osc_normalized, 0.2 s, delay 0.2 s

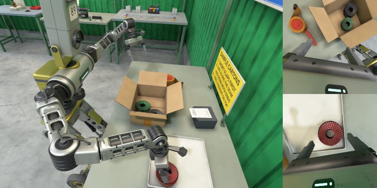R 567 -330 87, 26 1 -97, 6 -100 0, 109. L 356 299 273, 34 -28 -90, -65 -76 0, 110. Base. Camera 495 -676 753, -9 77 -63, 99 13 2

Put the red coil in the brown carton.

[0.011, 0.002, -0.095, 0.000, 0.000, 0.000, -0.97, 0.000, 0.000, 0.000, 0.000, 0.000, 0.000, -1.00, 0.000, 0.000, 0.000]
